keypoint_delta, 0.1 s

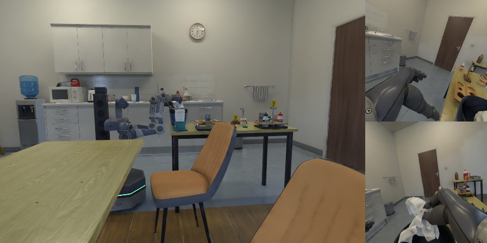R -38 56 2060, 28 52 81, 90 -44 -3, 0, tips 15 40 125, 20 52 126, 4 50 126, -13 47 122, -27 49 110. L -99 128 2260, 76 56 -33, -53 23 -82, 93, tips 15 8 124, 21 -100 126, 4 -101 125, -12 -102 122, -28 -101 104. Base. Camera 1022, 0 13 99, 100 1 0

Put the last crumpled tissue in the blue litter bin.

R501539506497504498497504499t504532485i500481492m501491496r500500500l500500500 L499522513505496502495508500t500500500i500498500m501500500l500500500 B500500500
